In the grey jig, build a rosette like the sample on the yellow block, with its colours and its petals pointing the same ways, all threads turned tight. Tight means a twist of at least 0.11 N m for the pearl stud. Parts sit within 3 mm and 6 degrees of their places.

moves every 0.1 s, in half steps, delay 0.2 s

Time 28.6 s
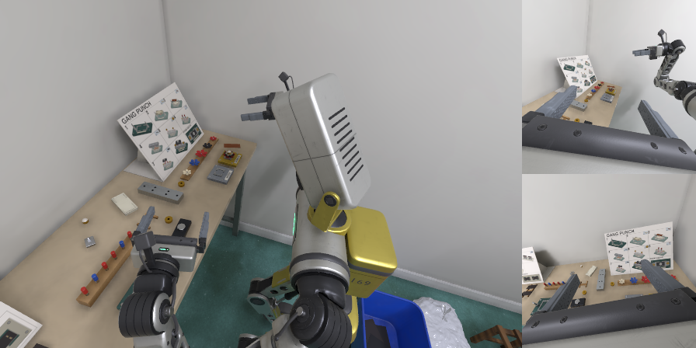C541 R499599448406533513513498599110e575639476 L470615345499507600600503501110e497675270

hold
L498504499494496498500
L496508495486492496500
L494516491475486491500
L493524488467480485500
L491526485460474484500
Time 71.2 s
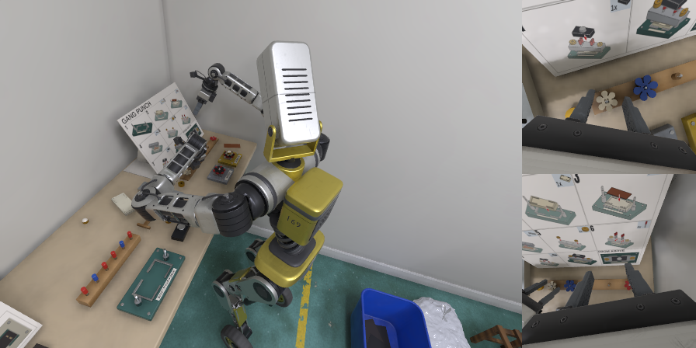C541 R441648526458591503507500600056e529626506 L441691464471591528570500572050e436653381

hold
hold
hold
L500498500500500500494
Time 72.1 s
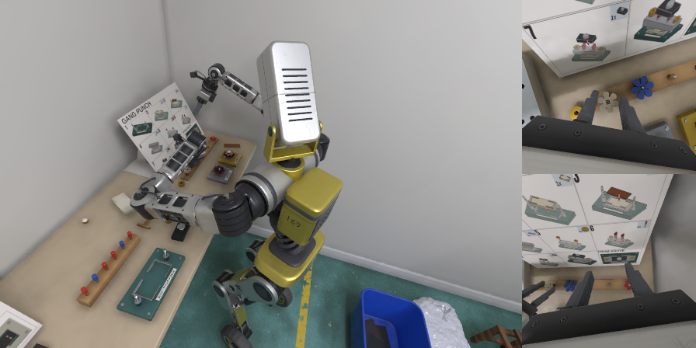C541 R442648526458591503507500600056e529626506 L441686463471591529570500571037e435652381

L531470508500538500500
L538480511500546500500
L543486511500552500500
L546490511500556500500
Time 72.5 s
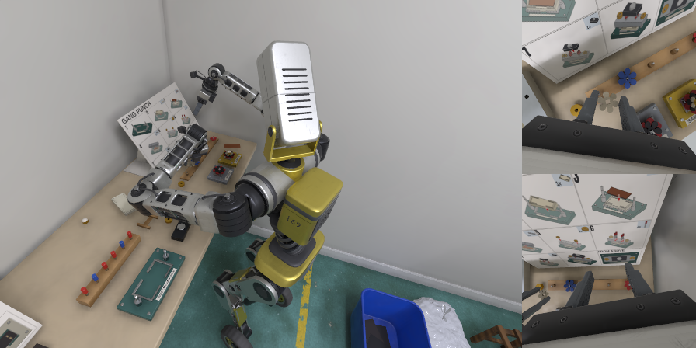C541 R442648526458591503507500600056e529626506 L446679465479591534585500553037e434648381

L547494509500556500500
L547498509500556500500
L547500509500556500500
L547502509498556499500
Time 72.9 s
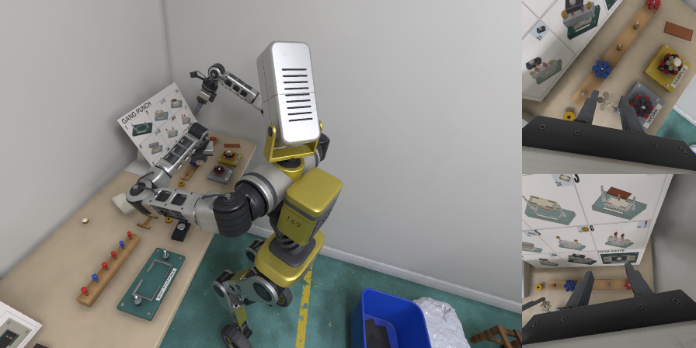C541 R442648526458591503507500600056e529626506 L456677467494591540599500514037e433646381

L547504509498556499500
L546504506500554500500
L544506505500554500500
L542508506500550500500
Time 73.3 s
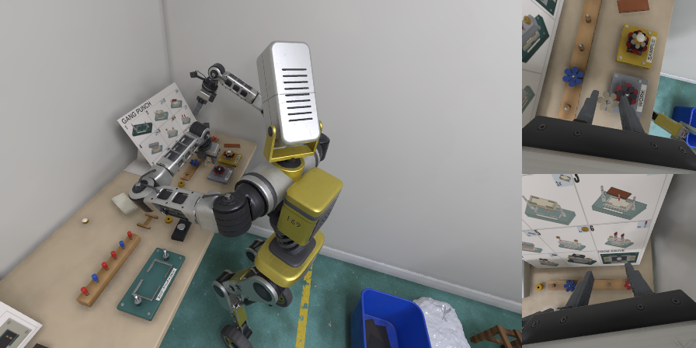C541 R442648526458591503507500600056e529626506 L467677469511592538596500472037e434646383

L537512505500544500500
L529516503500536500500
L522516503500528500500
L513516502501518498500
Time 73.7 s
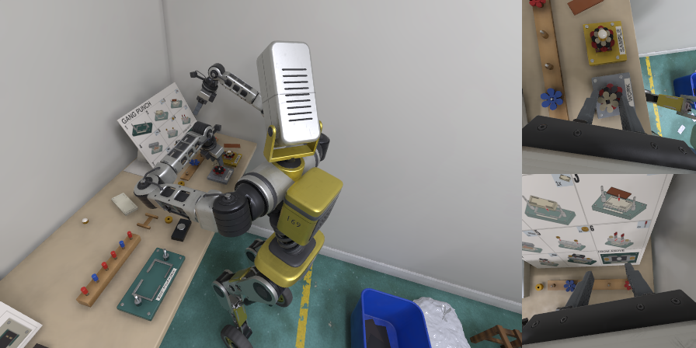C541 R442648526458591503507500600056e529626506 L475679470524592532580500440037e436647387

L509516501500510500500
L503512499
L500506500
hold
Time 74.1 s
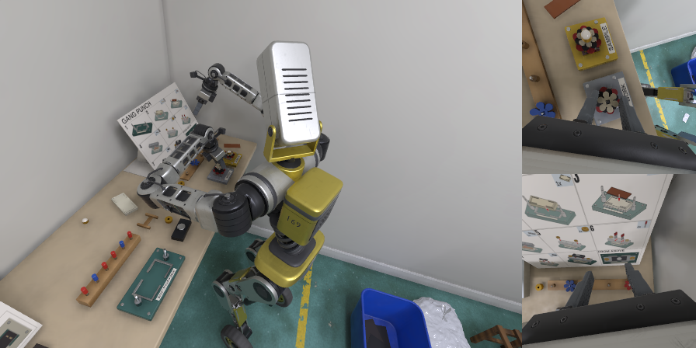C541 R442648526458591503507500600056e529626506 L478683470528591529572500430037e437648389

L500502500
hold
L500500500
hold
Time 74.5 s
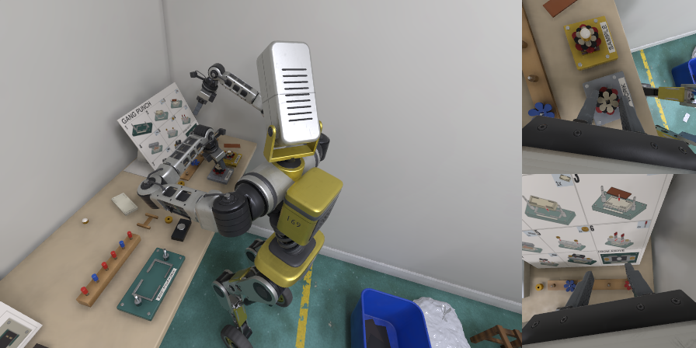C541 R442648526458591503507500600056e529626506 L478683470528592529572500431037e438648389

hold
L500502500500498500500
L500504500500494500500
L498508499500492500500
L498508499500494500500
L500510500
